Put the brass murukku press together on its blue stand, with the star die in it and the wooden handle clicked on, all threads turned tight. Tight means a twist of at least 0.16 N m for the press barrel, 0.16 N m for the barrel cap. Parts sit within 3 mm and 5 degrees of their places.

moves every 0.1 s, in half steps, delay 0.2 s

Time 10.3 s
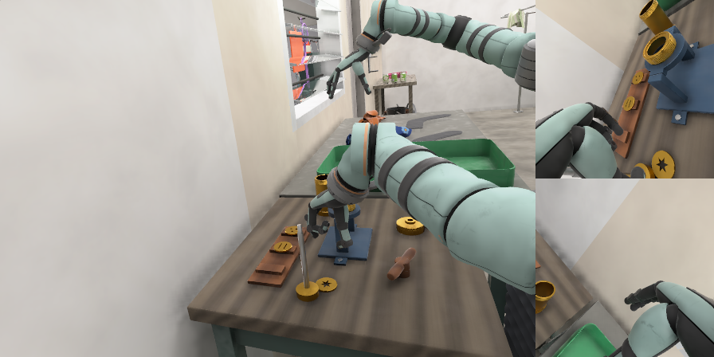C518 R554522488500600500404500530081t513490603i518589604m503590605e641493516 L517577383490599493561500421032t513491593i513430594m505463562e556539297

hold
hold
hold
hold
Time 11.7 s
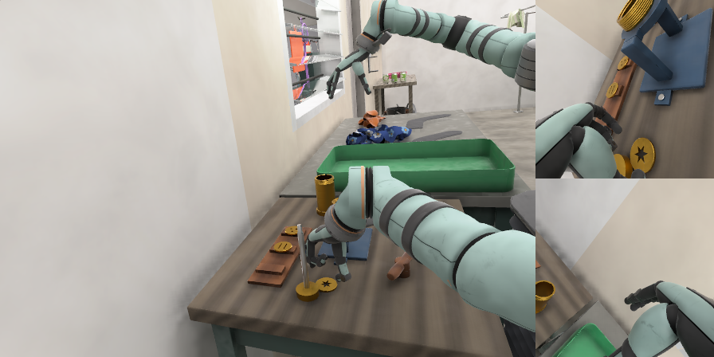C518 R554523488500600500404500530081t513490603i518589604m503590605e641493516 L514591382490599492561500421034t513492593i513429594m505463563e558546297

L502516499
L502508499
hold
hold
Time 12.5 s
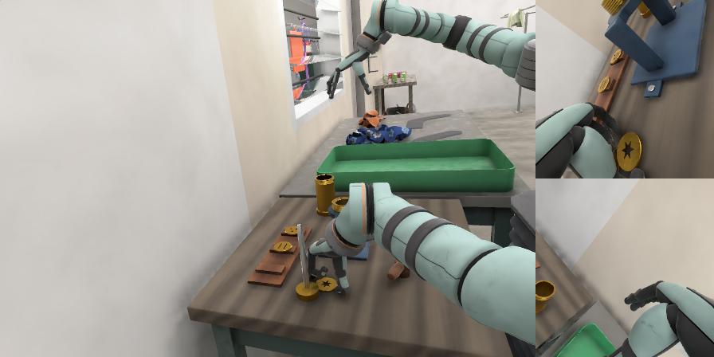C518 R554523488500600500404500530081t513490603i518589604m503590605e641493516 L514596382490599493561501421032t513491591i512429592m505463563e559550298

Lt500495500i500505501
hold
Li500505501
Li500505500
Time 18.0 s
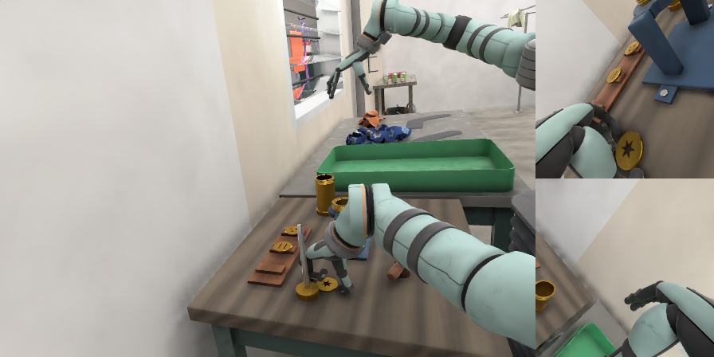C518 R554523488500600500404500530081t513490603i518589604m503590605e641493516 L515596382500600500575500434031t512490591i513431592m506463562e560552298

L502508499t501494500
Li500505500
Li500504501
Li500504501
Lt500501500i500501500
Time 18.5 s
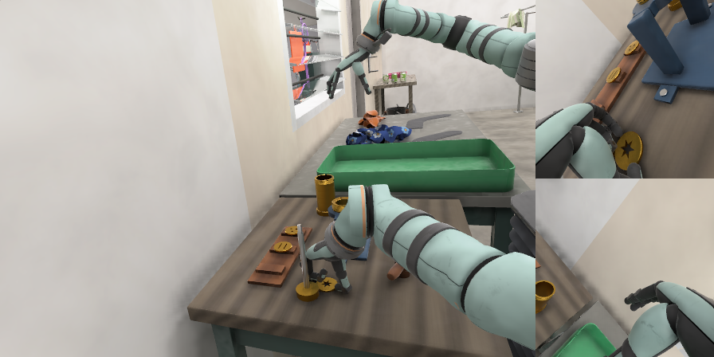C518 R554522488500600500404500530081t513490603i518589604m503590605e641493516 L514597382500600500575500434024t513486590i514436591m506463562e560552298

Lt500499500i500503500m500500498
Lt500498500m500500497
Lt500497500i500504500
L503500497m500500497
L504492499m500500497
L502484499
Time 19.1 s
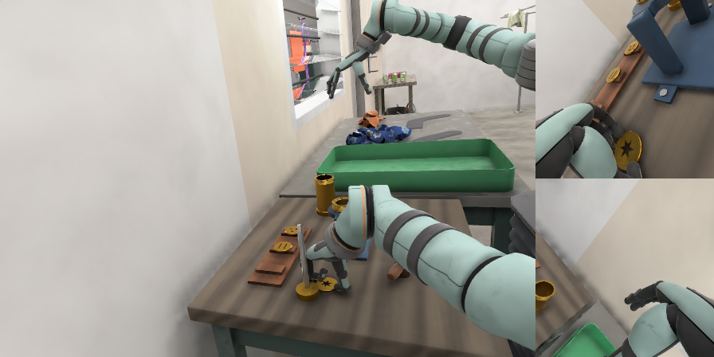C518 R554522488500600500404500530081t513490603i518589604m503590605e641493516 L514597382499600500575501434022t513485590i514438591m506463560e560552298

L503478501t501496499i501505499m500500497
L503472509502494499500t501495499i501506499
L502468518500488500500t501495499m500500498
L498474526500480500500i500503500m500500498
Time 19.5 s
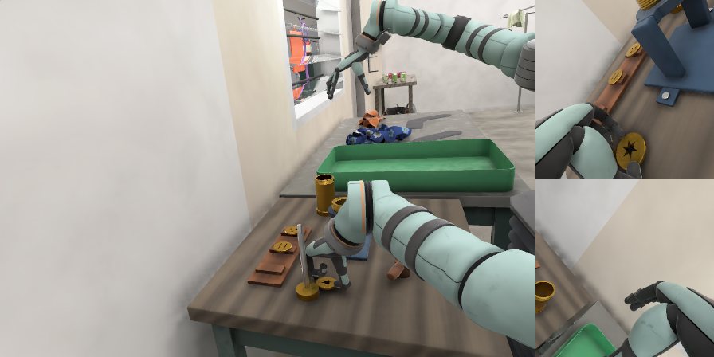C518 R554523488500600500404500530081t513490603i518589604m503590605e641493516 L515594382500600500575500434020t513484590i514440591m506463557e560551298

L494486527500474500500t500499501i500502501m500501507
L491492522500476500500t500498501i500503501
Lt500497501i500504501
L501496502500496500500t501496500i501504500
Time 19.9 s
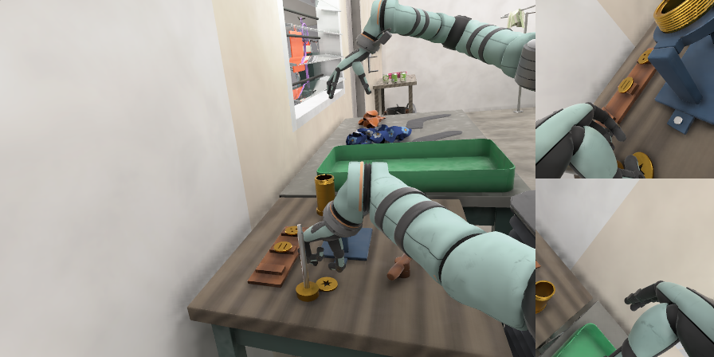C518 R554522488500600500404500530081t513490603i518589604m503590605e641493516 L514590387500600500584500446012t514479590i515445591m506463556e557550304

Lt501496500i501505500
Lt501496500i501505500
Li500505500
Lt500497500i500505500
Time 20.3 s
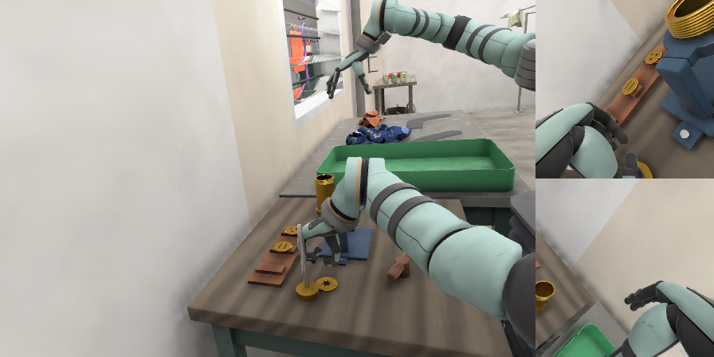C518 R554522488500600500404500530081t513490603i518589604m503590605e641493516 L513589389500600500587500451007t514476590i515449591m506464562e556551306

Lt500497500i500505500
Lt500497500i501504500
Lt500496500
Li500500501
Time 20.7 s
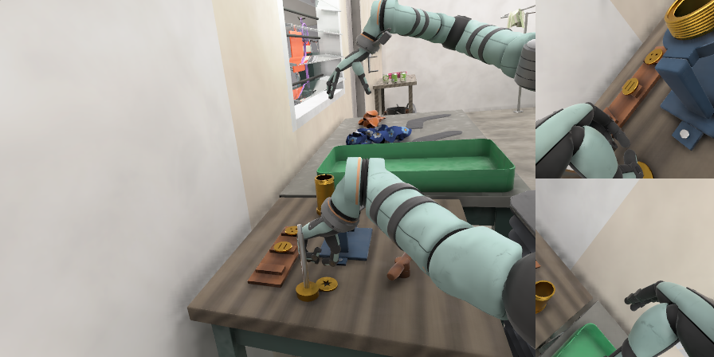C518 R554522488500600500404500530081t513490603i518589604m503590605e641493516 L513589389500600500587500451000t515472591i516455592m506464562e556551306

Lt500504506i498491508m499499508
Lt499520513i498474514m498492525
Lt500531514i500461512m497469540
Lt498533508i501465505m497450535
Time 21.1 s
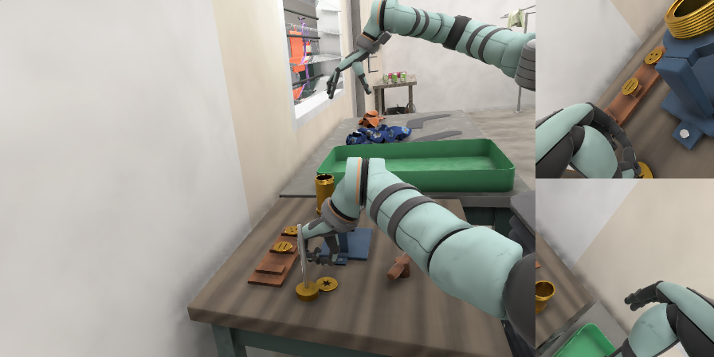C518 R554522488500600500404500530081t513490603i518589604m503590605e641493516 L513589389500600500587500451000t515469592i516455594m505464564e556551306

Lt500524501i504480499m499454519
Lt499514498i503490498m501472504
Lt499507498m501488499
hold
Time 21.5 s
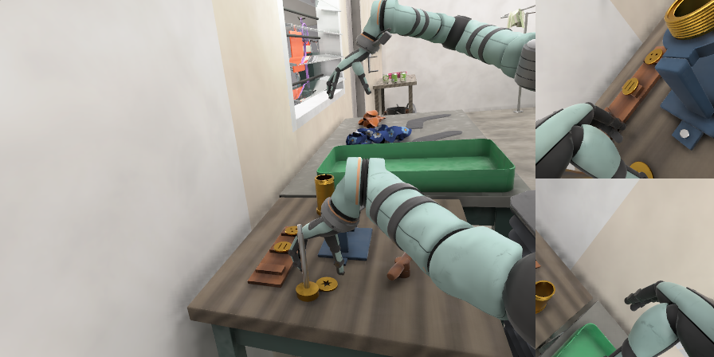C518 R554522488500600500404500530081t513490603i518589604m503590605e641493516 L513589389500600500587500451072t514503605i516415606m502422606e556551306

hold
hold
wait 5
L503496497500502500500t500493501i500505501m500502500
L503496495500504500500t500488501i500511501m500508500
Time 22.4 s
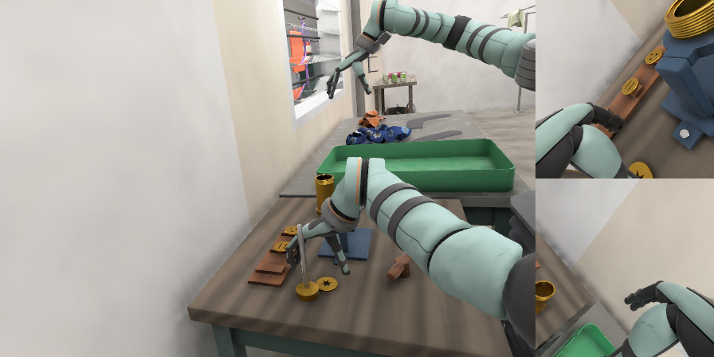C518 R554522488500600500404500530081t513490603i518589604m503590605e641493516 L513589389500600500587500451081t513510603i518411604m503410605e556551306

L503496495500504500500t500484501i500515501m500512500
L504496494500506500500t500487500i500512500m500512500
L504496494500506500500t500489500i500511500m500512500
L504498494500504500500i500505500m500511500
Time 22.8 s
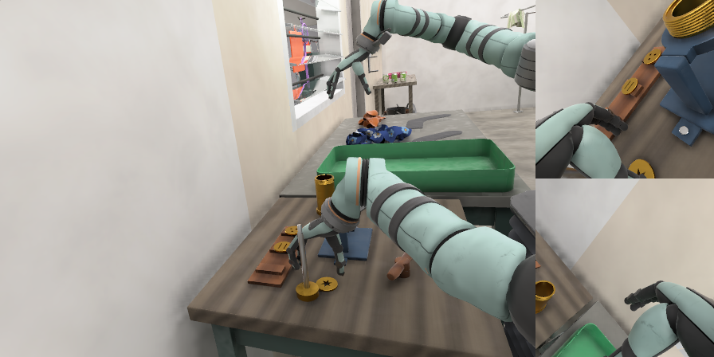C518 R554522488500600500404500530081t513490603i518589604m503590605e641493516 L513589388500600500586500448064t513498605i518423605m503419605e556550305

L503498495500504500500i500504500m500505500
L503496495501506502500i500501500
L504496494501506502500t500494500i500503500
L504496494500504500500t499500500i500501500m500502500
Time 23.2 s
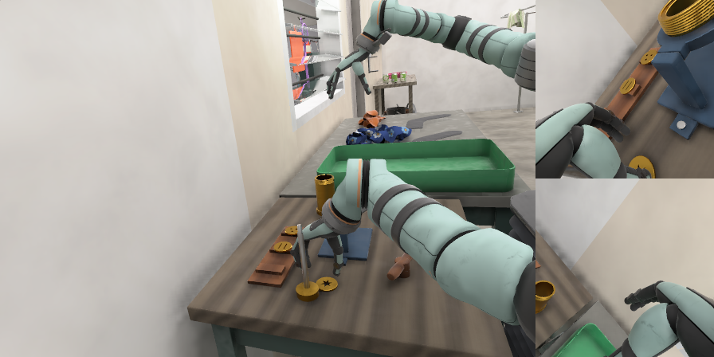C518 R554522488500600500404500530081t513490603i518589604m503590605e641493516 L514589387500600500583500445047t513489604i518431605m503430605e557550304

L503496495500504500500t500496500i500503500
L503496497500506500500t500503500i500499500
L505496496500506500500i500499500
L504496494500504500500i500499500
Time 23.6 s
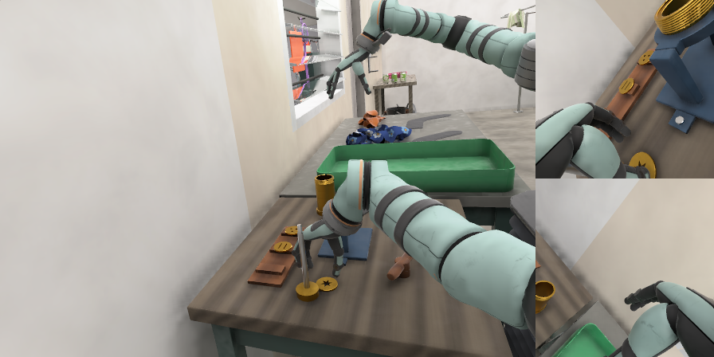C518 R554522488500600500404500530081t513490603i518589604m503590605e641493516 L514589386500600500581500442042t513487604i518433605m503431605e557550302

L504496494500504500500
L503496495502506499500
L503496495502506499500
L504498494500504500500
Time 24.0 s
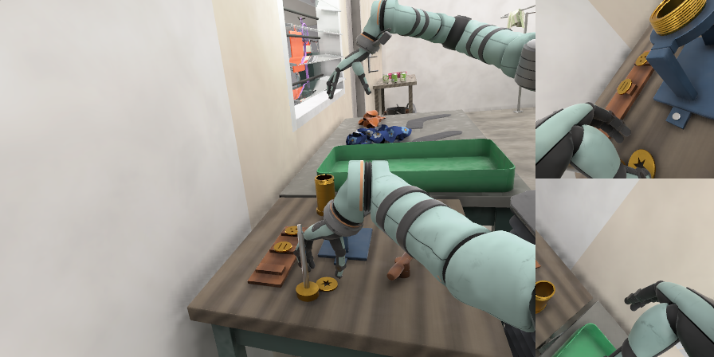C518 R554522488500600500404500530081t513490603i518589604m503590605e641493516 L515589386500600500579500439045t513489604i518432605m503431605e558549301

L504498494500504500500
L503496495500506500500
L503496495
L504496494500504500500
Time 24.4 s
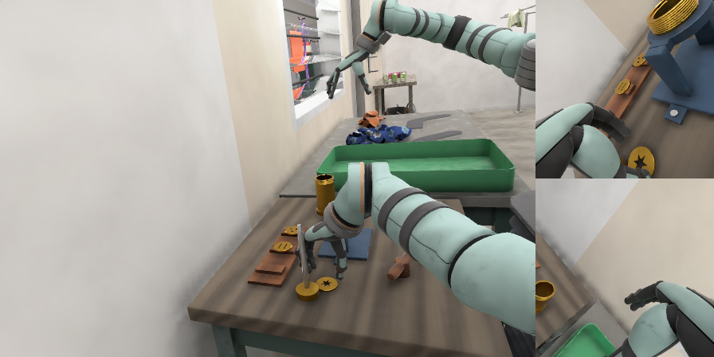C518 R554522488500600500404500530081t513490603i518589604m503590605e641493516 L515589385500600500576500436045t513489604i518432605m503431605e558549299

L504498494500506500500
L502500493501506502500
L500506494
L501510496500502500500
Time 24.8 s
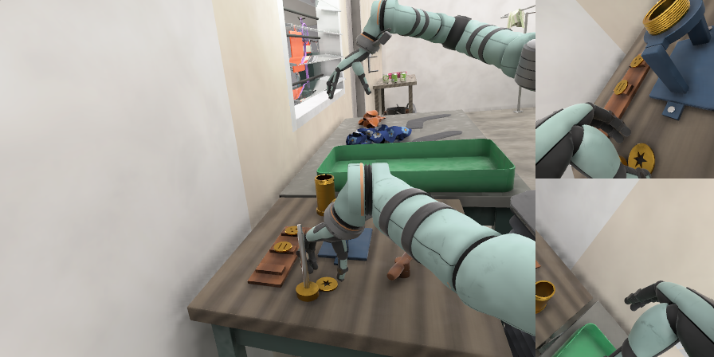C518 R554522488500600500404500530081t513490603i518589604m503590605e641493516 L515589384500600500574500433045t513489604i518432605m503431605e559548298

L501512497
L499510498
L499510498
L501510497
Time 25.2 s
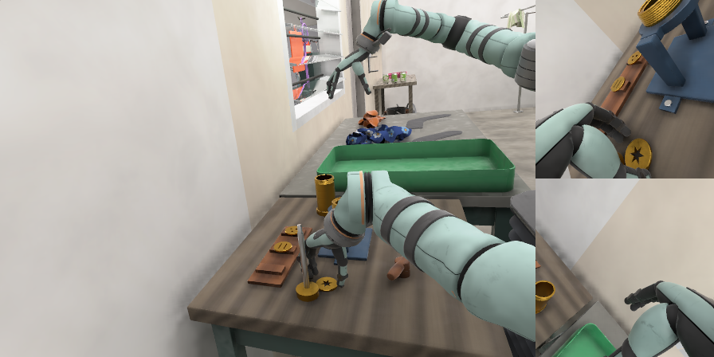C518 R554522488500600500404500530081t513490603i518589604m503590605e641493516 L515591383500600500573501431045t513489604i518432605m503431605e559549297

hold
hold
Lm500501500
hold
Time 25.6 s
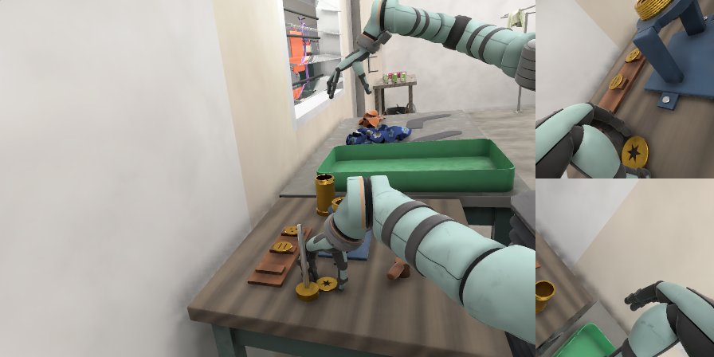C518 R554522488500600500404500530081t513490603i518589604m503590605e641493516 L515593383500600500573501431045t513489604i518432605m503431605e560550297

Lt500497500i500503500m500503500
Lt500495500i500505500m500505500
hold
Li500505500m500505500
Lt500495500i500505500m500505500
Li500505500m500505500
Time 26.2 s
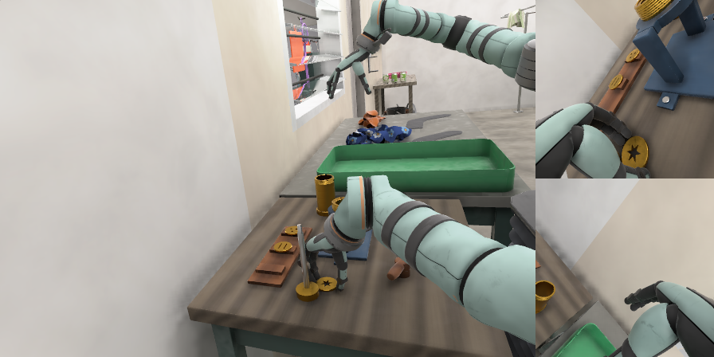C518 R554522488500600500404500530081t513490603i518589604m503590605e641493516 L515593383500600500573501431040t513488604i518436605m503436605e560550298

Lt500495500i500506500m500505500
Lt500495500i500506500m500505500
Lt500499500i500506500m501500500
Lt500496499i500503499m500501499
Lt500495499
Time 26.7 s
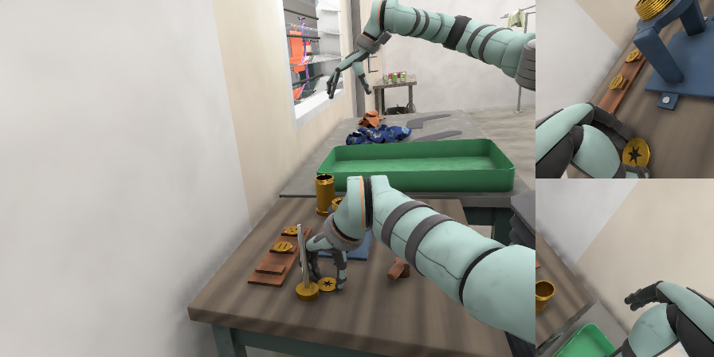C518 R554523488500600500404500530081t513490603i518589604m503590605e641493516 L515593383499600501573501431033t513486605i518440606m503442606e560550298

L502500499500498500500t500493499i500504499m500502500
L501496504500496500500
L499496509500492500500t501494500
L498496513500488500500
L501498515500486500500
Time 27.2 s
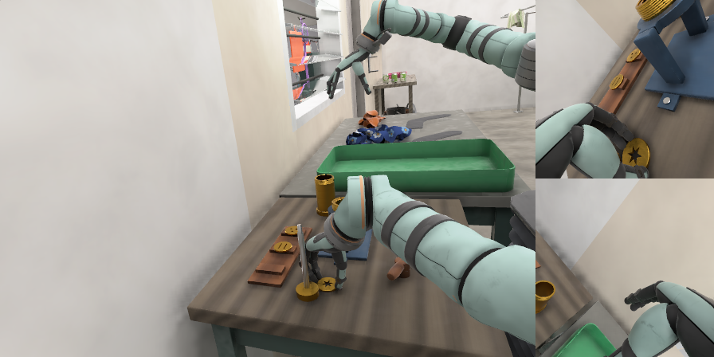C518 R554522488500600500404500530081t513490603i518589604m503590605e641493516 L515593383500600501574501433031t512485604i518442605m503442605e560550298

L500500513500486500500t501496500i500502500m500502500
L498500513500488500500
L498500513501488502500
L496500512501486502500
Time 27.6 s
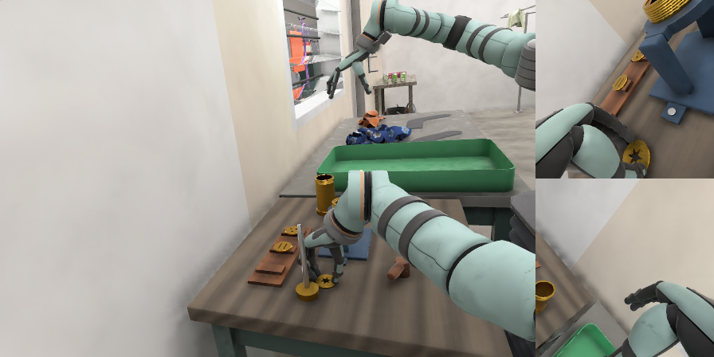C518 R554522488500600500404500530081t513490603i518589604m503590605e641493516 L514592386500600500580500440026t512482604i518444605m504443605e558551302

L495500510500486500500
L494500506500488500500
L491500505500488500500
L491500505500486500500
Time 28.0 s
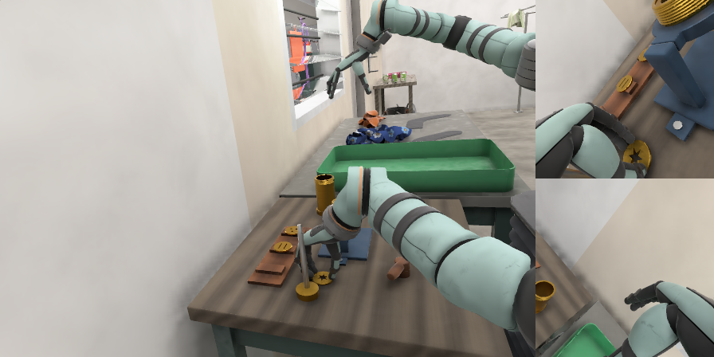C518 R554522488500600500404500530081t513490603i518589604m503590605e641493516 L513592389500600500585500448026t512482605i518445605m504444606e557553306

L492500507501486502500
L492500507501488502500
L491500505500488500500
L491500503500486500500
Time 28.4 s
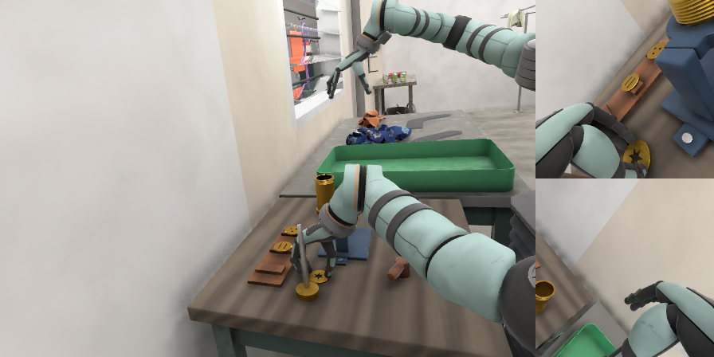C518 R554522488500600500404500530081t513490603i518589604m503590605e641493516 L511592390499600500590501457026t512483605i518445605m504444606e556554309

L491500505500486500500m500501499
L491500505500488500500
L493500504501490502500
L497500503501492502500
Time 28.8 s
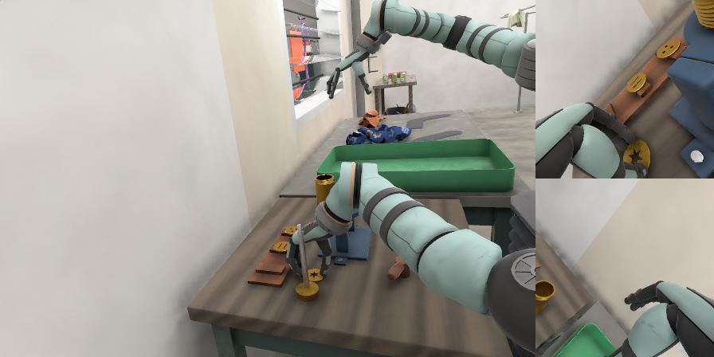C518 R554522488500600500404500530081t513490603i518589604m503590605e641493516 L509592392500600500594500465026t512483605i518445605m504444605e555554312

hold
hold
L501492497500500500500
L501484497t501498500i500498500m500499500
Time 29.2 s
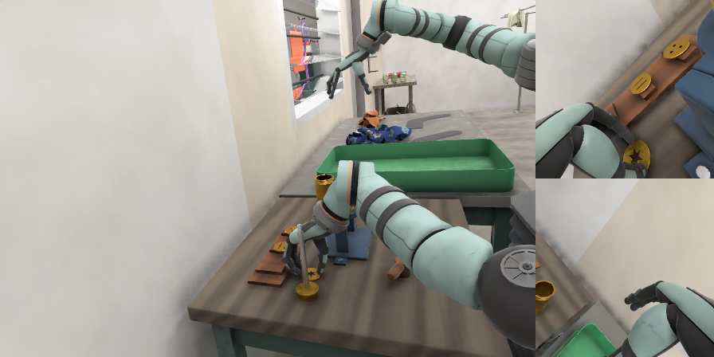C518 R554522488500600500404500530081t513490603i518589604m503590605e641493516 L508592392499600500596501471026t512483605i518445605m503444605e555555314

L500478500t500503500i500493500m500494500
L502478499t500507500i500490500m500491500
Li500491500m500492500
L502492499
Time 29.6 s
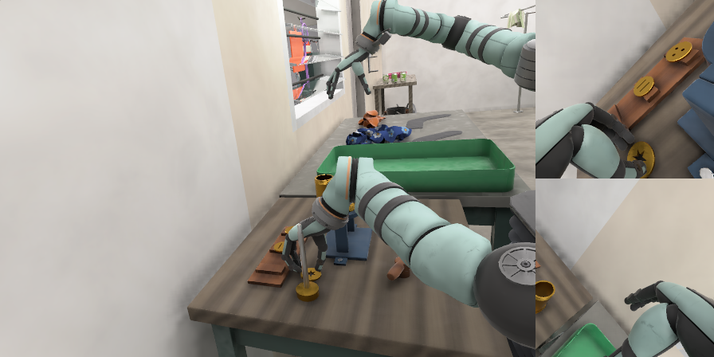C518 R554523488500600500404500530081t513490603i518589604m503590605e641493516 L508590392500600500596500471025t513481605i518443605m503443605e554554314

hold
hold
L501498497
Lt500503501i499497501m500503499
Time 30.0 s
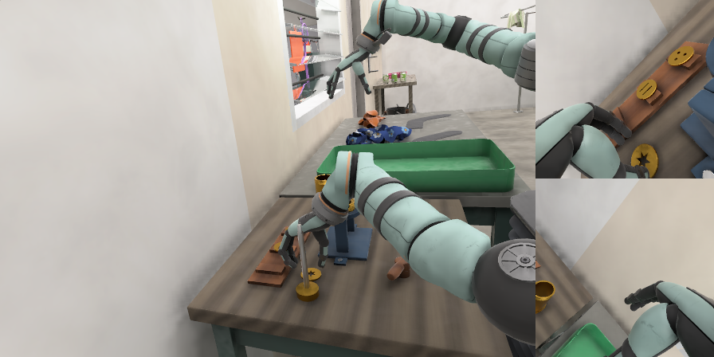C518 R554522488500600500404500530081t513490603i518589604m503590605e641493516 L508588392499600500596501471040t513487604i518435605m503435605e554553314

Lt500510501i498489501m500517490
Lt500518500i496481500m501527473
Lt500520498i496481498m502524465
Li497487497m502513471
Lt500509498m501502484
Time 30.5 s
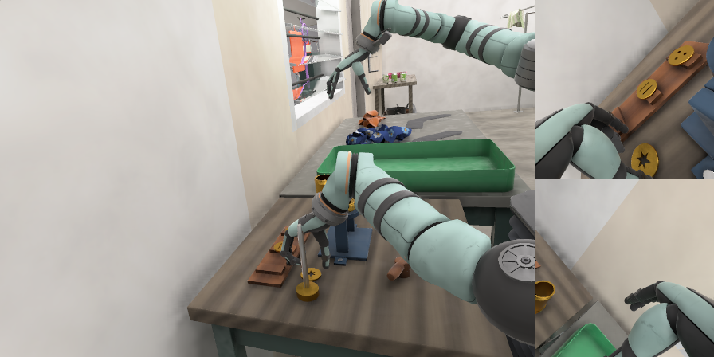C518 R554522488500600500404500530081t513490603i518589604m503590605e641493516 L508589392499600500596501471048t513499605i515420606m504456588e554553314

Lm500502493
Lm500500495
hold
Lt500497501i499503500
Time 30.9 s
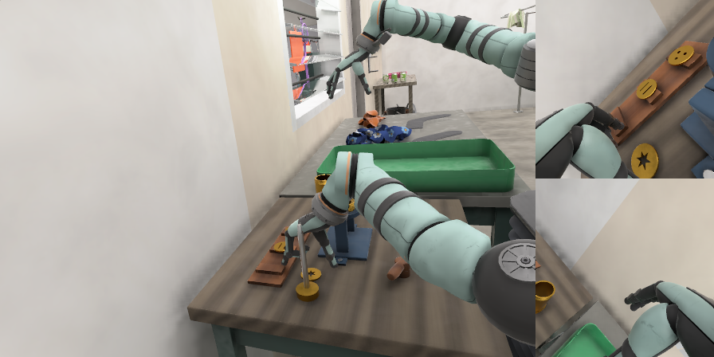C518 R554522488500600500404500530081t513490603i518589604m503590605e641493516 L508589392499600500596501471059t512511603i513414605m505463565e554553314

Lt500492501i499508496
Lt500489498i500511491
Lt500489493i500508489
Lt500488488
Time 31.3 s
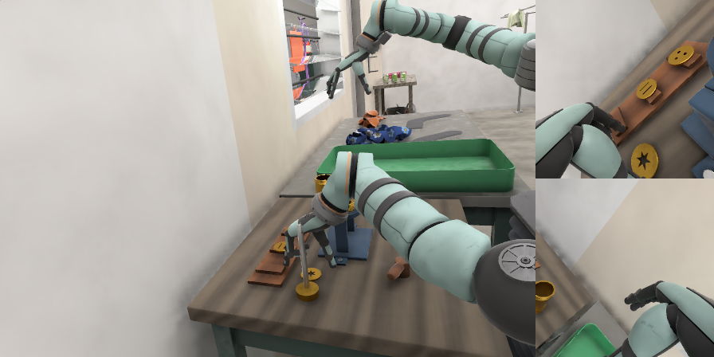C518 R554523488500600500404500530081t513490603i518589604m503590605e641493516 L508589392499600500596501471051t513506604i512422606m505463562e554553314

Li500502494
Li500503496
Lt500498500i501504499
L502500499t500492499i501509498m500500498
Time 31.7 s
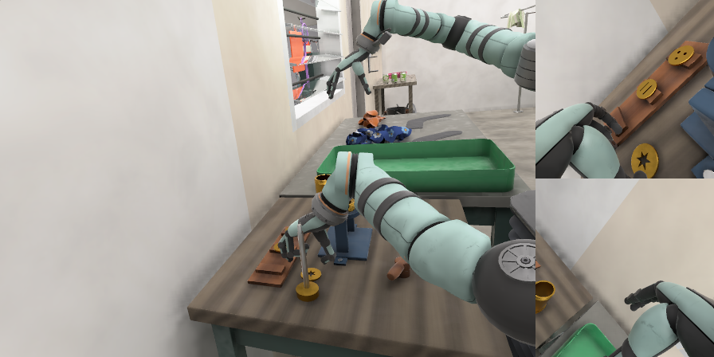C518 R554523488500600500404500530081t513490603i518589604m503590605e641493516 L508589392499600500596501471035t513493594i513428594m505463562e554553314

L505512496t500499500i500501500m500501500
L506524494t500501498i500498499
L504530494m500500501
L503528495
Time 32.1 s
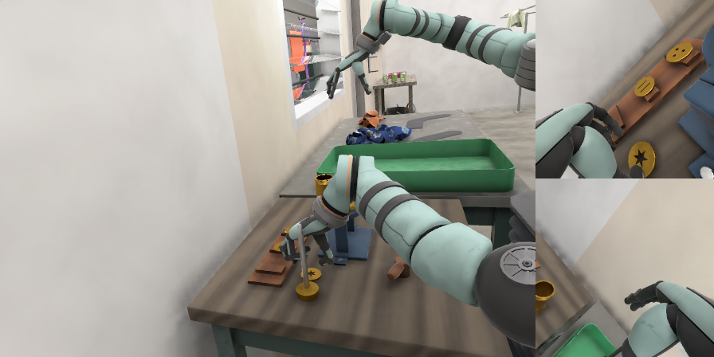C518 R554523488500600500404500530081t513490603i518589604m503590605e641493516 L508591392499600500596501471027t513488593i513434592m505464562e555554314

L503522497
L502516499
L502510499
L501510497
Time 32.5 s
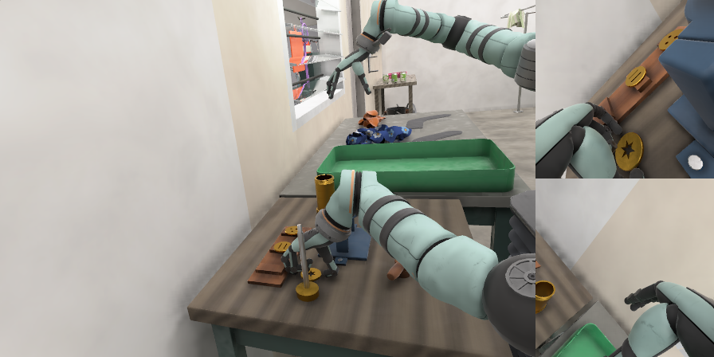C518 R554522488500600500404500530081t513490603i518589604m503590605e641493516 L508596392499600500596501471032t512491591i513430592m505463562e556557314

hold
hold
L501510497500500500500t501498500i500503500
Lt501496500i500505500
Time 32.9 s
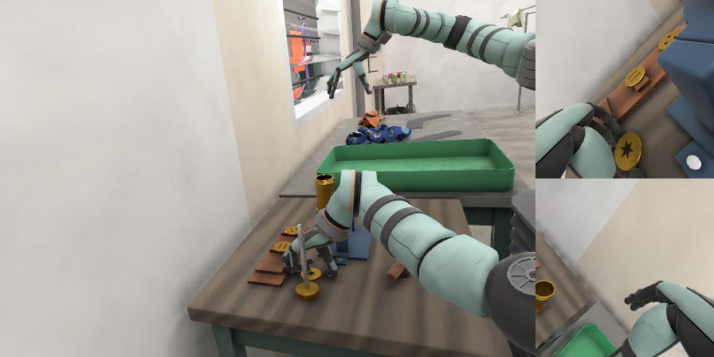C518 R554523488500600500404500530081t513490603i518589604m503590605e641493516 L509596392500600500596500471032t512491591i513430592m505463562e556557314

hold
Li500505500
Li500505500
Lt502495500i501505500
Lt502494500i501505500
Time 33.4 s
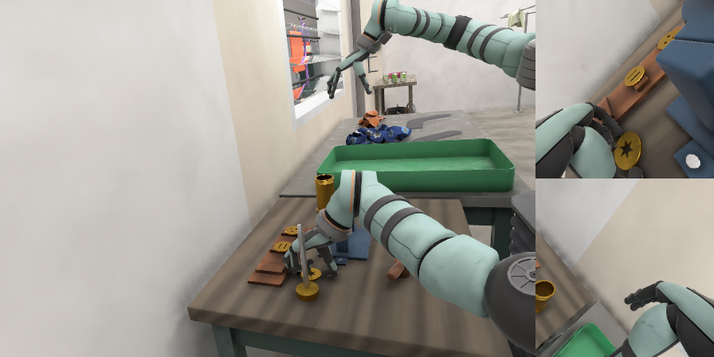C518 R554522488500600500404500530081t513490603i518589604m503590605e641493516 L509596392500600500596500471029t512490591i513434591m505463562e556557314

Li501505500
Li500505500
Lt501498500i500501500
Lt500496500i500503500m500500499
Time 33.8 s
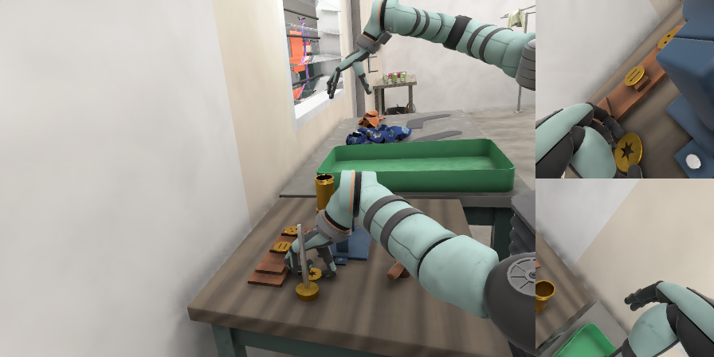C518 R554522488500600500404500530081t513490603i518589604m503590605e641493516 L509597392500600500596500471024t513487590i514439591m505463562e556557314

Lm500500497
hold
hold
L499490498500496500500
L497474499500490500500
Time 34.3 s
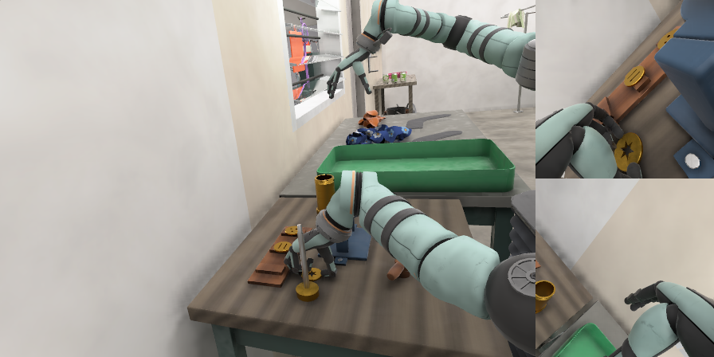C518 R554522488500600500404500530081t513490603i518589604m503590605e641493516 L509597392500600500596501471023t513486590i514439591m505463560e556557314

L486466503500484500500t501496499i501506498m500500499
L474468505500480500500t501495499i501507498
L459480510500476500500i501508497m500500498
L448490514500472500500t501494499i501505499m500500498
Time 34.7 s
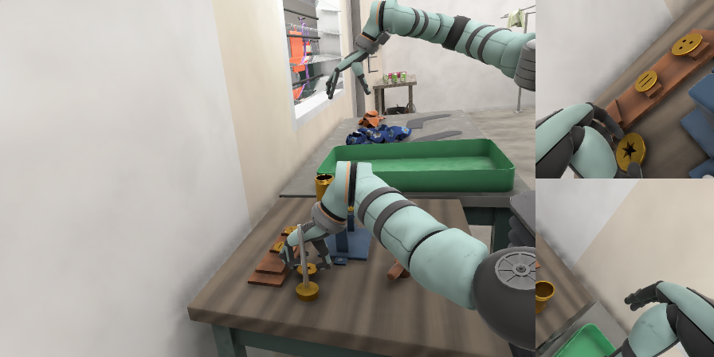C518 R554523488500600500404500530081t513490603i518589604m503590605e641493516 L506592392500600500598500479020t513485591i514440591m505463559e555556316

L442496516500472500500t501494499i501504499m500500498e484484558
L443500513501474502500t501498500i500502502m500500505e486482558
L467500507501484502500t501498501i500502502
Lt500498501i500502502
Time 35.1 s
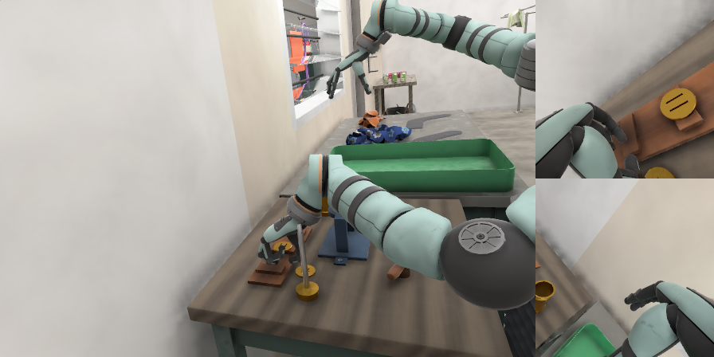C518 R554522488500600500405500530081t513490603i518589604m503590605e641493516 L494591395501600500600499499009t514477590i515448589m505463557e552553326

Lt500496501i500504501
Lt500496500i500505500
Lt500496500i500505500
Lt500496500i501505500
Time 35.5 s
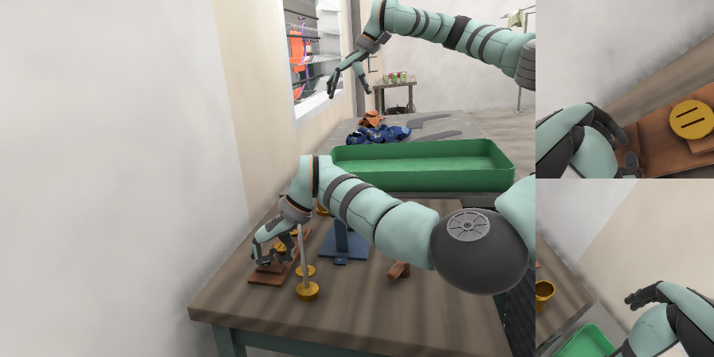C518 R554522488500600500404500530081t513490603i518589604m503590605e641493516 L491591396500600500600500504005t515475591i515451592m505463562e551552330

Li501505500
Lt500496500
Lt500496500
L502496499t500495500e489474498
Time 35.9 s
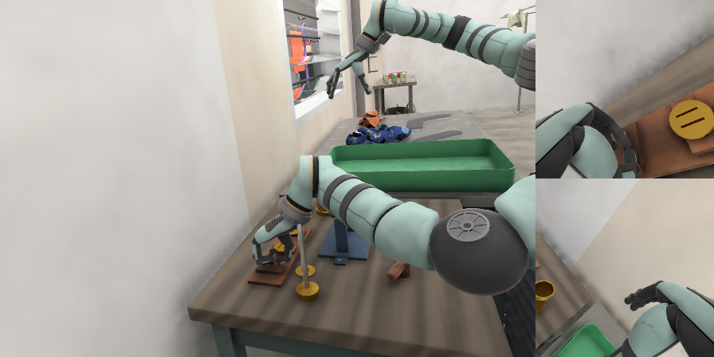C518 R554523488500600500404500530081t513490603i518589604m503590605e641493516 L491591396500600500600500504000t515471591i516456592m505463563e551552330

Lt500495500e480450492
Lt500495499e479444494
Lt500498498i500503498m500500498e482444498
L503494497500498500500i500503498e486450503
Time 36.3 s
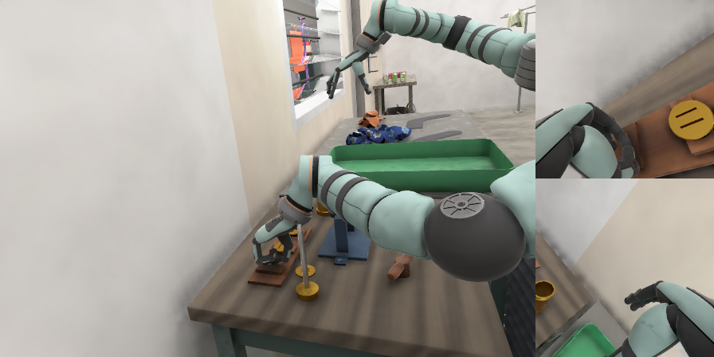C518 R554522488500600500404500530081t513490603i518589604m503590605e641493516 L491591396500600500600500504000t515467591i516457592m505463563e549546329

L506492498500488500500t500507502i499495500e492470513
L506490500499478498500t498517502i497481501m500500501
L507488502497472499500t498523501i497477501
L509488501497470499500t499519500i498478500
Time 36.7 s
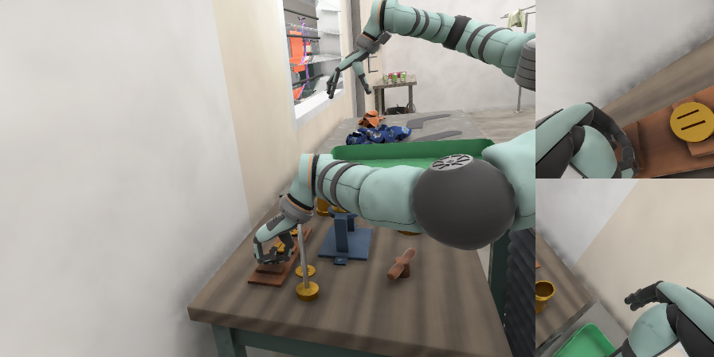C518 R554522488500600500405500530081t513490603i518589604m503590605e641493516 L492590396500600500599500510000t514469591i516455592m505463561e546536329

L509488501497470499500t500513500i499487499
L509486501498470501500t500505499
L509488501498470501500
L509488501497472499500
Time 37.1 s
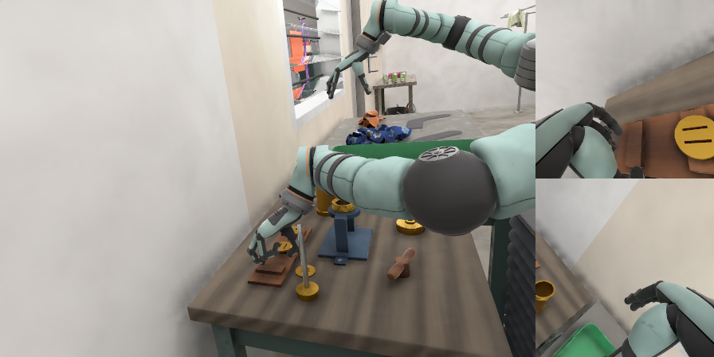C518 R554523488500600500404500530081t513490603i518589604m503590605e641493516 L493588397501600498595500532031t513490593i513431592m505463562e545535335

L509488501497472499500
L511488501499470498500
L512492498499470498500
L516496497498472501500
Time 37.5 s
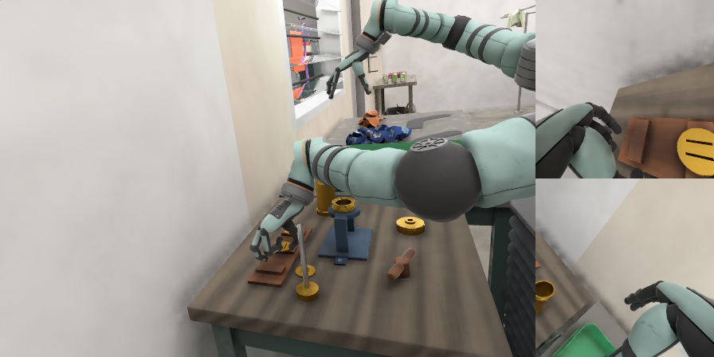C518 R554523488500600500404500530081t513490603i518589604m503590605e641493516 L495586397502600497585500552032t513491592i513430592m505463562e546535342

L519500494498472501500
L523504492497470499500
L525506492497470499500
L528508495499472498500e501482523
